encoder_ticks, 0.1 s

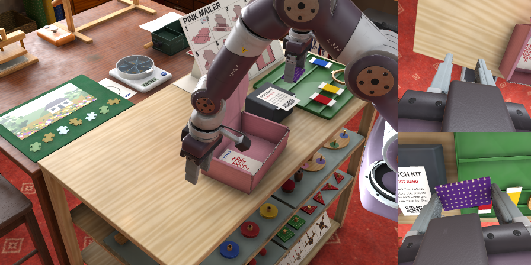R joints 20 42 16 91 -1 30 -19, 466 -337 916, 1 -1 -100, 0 -100 1, 84. L joints 11 37 3 113 5 20 -17, 464 258 965, 14 0 -99, -3 -100 0, 40. Torso joints 759. Base. Camera 64 900 1689, 41 -66 -63, -85 -52 0
2274,2524,2233,3083,2039,2392,1832,84,2170,2465,2079,3334,2104,2275,1855,40,759,0,0,2048

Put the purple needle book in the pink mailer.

2174,2491,2254,3126,2041,2366,1939,79,2170,2464,2079,3334,2105,2274,1854,40,759,0,0,2048
